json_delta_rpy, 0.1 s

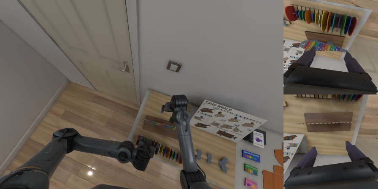R 434 -159 284, 0 0 -100, 0 100 0, 94. L 223 -42 277, 37 -20 -91, 27 96 -10, 94. Base. Camera 218 8 1041, 39 5 -92, 13 -99 0

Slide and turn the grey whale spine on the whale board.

{"left": {"position": {"x": -5.8, "y": 13.6, "z": -12.9}, "rotation": {"roll": 1.2, "pitch": 0.3, "yaw": 0.2}}}
